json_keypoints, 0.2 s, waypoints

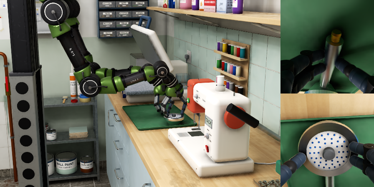R 637 -205 60, 0 0 -100, -98 -21 0, 65, tips 0 -41 143, 12 40 144, -12 41 144. L 606 -55 29, 8 -42 -90, 98 19 0, 13, tips 0 20 145, 12 -11 146, -12 -8 146. Base. Camera 347 -2096 621, 6 97 -23, 100 -7 -1
{"right": {"points": [636.2, -205.2, 180.5, 678.2, -196.6, 60.6, 595.0, -214.0, 60.3], "thumb": [0.0, -41.4, 143.0], "index": [11.5, 40.3, 143.8], "middle": [-11.5, 41.1, 143.8]}, "left": {"points": [596.1, -4.9, 137.6, 622.0, -52.3, 29.2, 589.4, -58.6, 29.3], "thumb": [0.0, 20.3, 145.2], "index": [11.5, -11.5, 146.3], "middle": [-11.5, -8.5, 146.1]}, "base": [0.0, 0.0, 0.000]}

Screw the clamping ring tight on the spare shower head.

{"right": {"points": [634.6, -204.2, 185.8, 698.5, -186.7, 65.8, 571.0, -221.7, 65.7], "thumb": [0.0, -65.4, 146.0], "index": [11.5, 69.2, 146.8], "middle": [-11.5, 67.6, 146.8]}, "left": {"points": [597.0, -5.4, 136.9, 616.2, -53.9, 28.3, 596.6, -57.7, 28.4], "thumb": [0.0, 4.2, 139.3], "index": [11.5, 5.9, 137.7], "middle": [-11.5, 1.1, 142.2]}, "base": [0.0, 0.1, 0.000]}
